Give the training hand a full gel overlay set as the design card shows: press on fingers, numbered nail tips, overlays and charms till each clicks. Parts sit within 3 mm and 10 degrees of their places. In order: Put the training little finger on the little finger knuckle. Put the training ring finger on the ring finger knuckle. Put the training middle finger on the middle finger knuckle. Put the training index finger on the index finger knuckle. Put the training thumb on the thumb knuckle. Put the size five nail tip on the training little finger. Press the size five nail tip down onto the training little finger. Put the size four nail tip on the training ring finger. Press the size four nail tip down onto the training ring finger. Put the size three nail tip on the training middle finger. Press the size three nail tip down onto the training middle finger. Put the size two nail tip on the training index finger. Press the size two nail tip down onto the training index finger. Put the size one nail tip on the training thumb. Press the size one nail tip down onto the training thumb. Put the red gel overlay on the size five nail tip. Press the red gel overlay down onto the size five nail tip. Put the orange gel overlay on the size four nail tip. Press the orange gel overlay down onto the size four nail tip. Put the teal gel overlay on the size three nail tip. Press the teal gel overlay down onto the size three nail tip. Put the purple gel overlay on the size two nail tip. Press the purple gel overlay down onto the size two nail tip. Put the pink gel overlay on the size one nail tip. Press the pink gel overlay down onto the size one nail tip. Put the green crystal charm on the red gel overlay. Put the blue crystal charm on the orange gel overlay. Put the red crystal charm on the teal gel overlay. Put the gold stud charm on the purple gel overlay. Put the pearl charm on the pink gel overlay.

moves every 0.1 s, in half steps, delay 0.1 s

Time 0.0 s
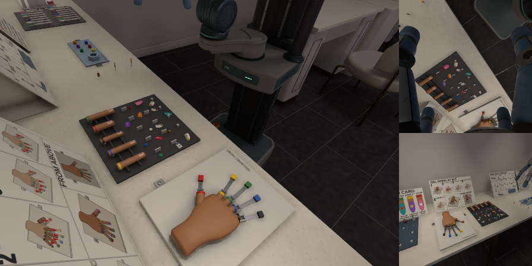C545 R478545435500600500575500434160t500407658i593500658m500593658r407500658e531499479

hold
B505500502
B518500508
B534500515
B543501519
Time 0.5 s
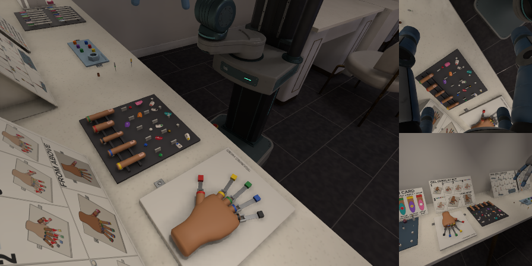C545 R476545430500600500576500435160t500407658i593500658m500593658r407500658e530499477

B544501520
B536501516
B522500508
hold
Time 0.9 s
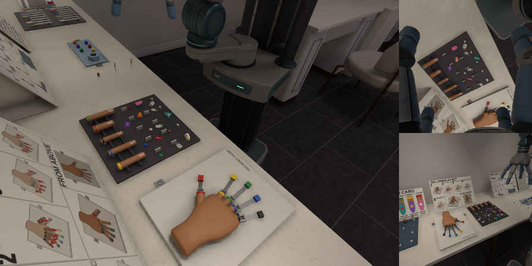C545 R468546411500600500580500440160t500407658i593500658m500593658r407500658e519499461

hold
hold
hold
hold
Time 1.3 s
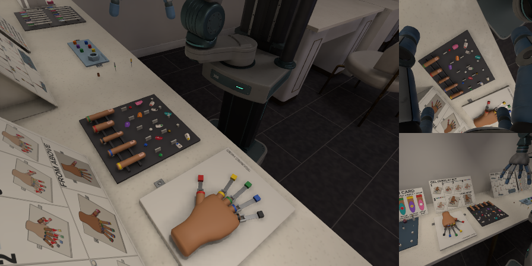C545 R468545411500600500580500439160t500407658i593500658m500593658r407500658e518499459

R499504497500504500500
R497516486500512500500
R497532472500522500500
R499548458500534500500e488496485
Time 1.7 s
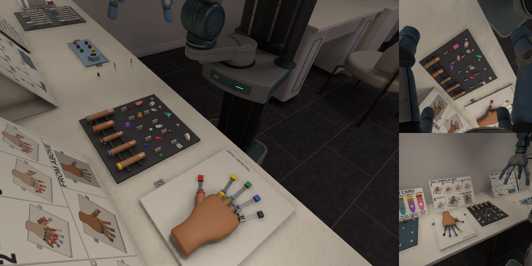C545 R467548409500600500576500435160t500407658i593500658m500593658r407500658e518499458

R501562448500546500500e482496481
R504574443500554500500e482496476
R511584440500560500500e486496471
R518588440499562502500e487496469
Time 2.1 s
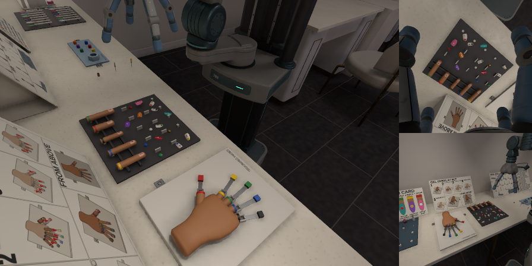C545 R468561398500600501549500413160t500407658i593500658m500593658r407500658e515498454

R524588446499560502500e489498469
R528582454497556501500e491500470
R529572464497550501500e493500474
R526560472497542501500e494500477
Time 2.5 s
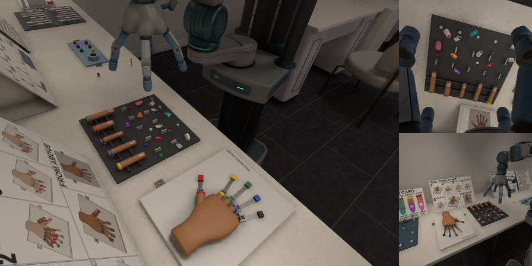C545 R473579388500600501509501400160t500407658i593500658m500593658r407500658e512498447

R521544480498532499500e497500483
R512526489498518499500e498500492
hold
hold
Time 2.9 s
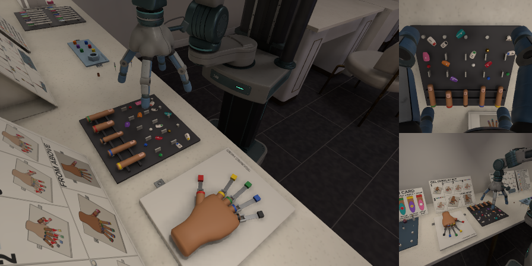C545 R476587384500600500489500401160t500407658i593500658m500593658r407500658e511498442

R502500501500500500500
hold
R500500500
R497502498t500511500i490500500m500490500r510500500
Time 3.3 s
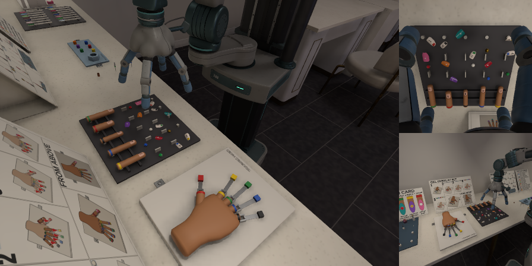C545 R476588384500600500489500401160t500407658i593500658m500593658r407500658e511498443

R490506493502500501500t500512500i488500500m500488500r512500500
R483510486t500511500i489500500m500489500r511500500
R477512480503500502500t500510499i490500499m500490499r510500499
R472514477502500504500t500511500i489500500m500489500r511500500
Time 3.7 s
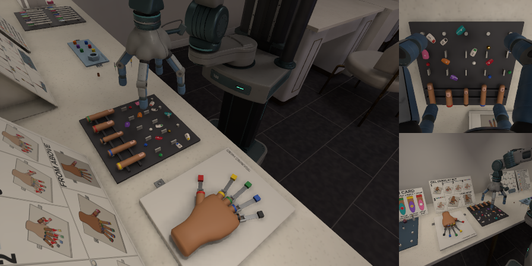C545 R474589382500600501489501401143t500419658i581500658m500581658r419500658e510498440

R468518472502500504500t500511500i489500500m500489500r511500500
R462520467504500505500t500512500i489500500m500489500r511500500
R455520463506500506500t500511500i489500500m500489500r511500500
R453522459506500506500t500511500i489500500m500489500r511500500
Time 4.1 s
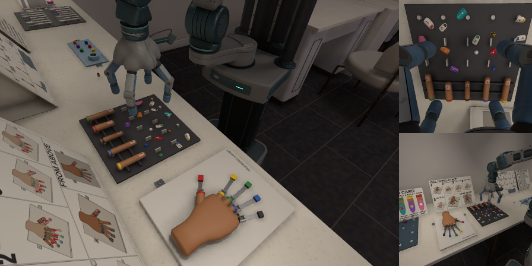C545 R466593376497600504489504401115t500434658i569500658m500569658r431500658e505499431

R451524458506500506500t500512500i489500500m500489500r511500500
R450524459506500506500t500512500i489500500m500489500r511500500
R452524461504500505500t500512500i488500500m500488500r512500500
R457524464504502505500t500512500i488500500m500488500r512500500
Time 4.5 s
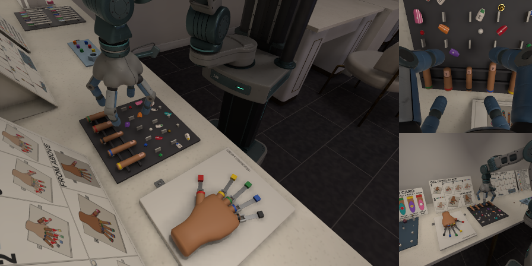C545 R456598368494599509489508401088t500449658i556500658m500556658r444500658e498504418

R463526468504500505500t500512500i488500500m500488500r512500500
R469526474502500504500t500513500i487500500m500487500r513500500
R476526479502500504500t500513500i487500500m500487500r513500500
R481526485t500506500i487500500m500487500r513500500
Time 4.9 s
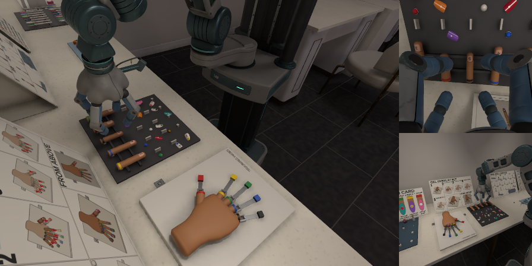C545 R449603362492599512488511401058t500464658i541500658m500541658r459500658e493510408

R488524489501500503500t500506500i488500500m500488500r512500500
R492522494t500507498i491500497m500491497r509500497
R495518497t500503500i496500500m500496500r504500500
R498512499m500499500r501500500
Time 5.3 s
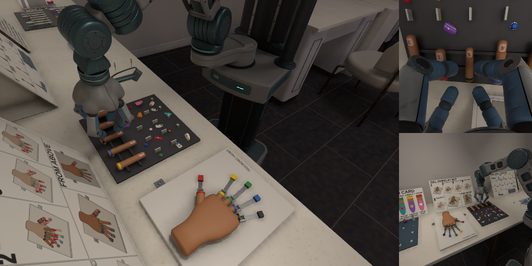C545 R446608360491599512488511401036t500473657i528500657m500528657r472500657e491513404

R500504500i500500501m500500501r500500501
hold
R500500500
hold
R500502500
R500514500
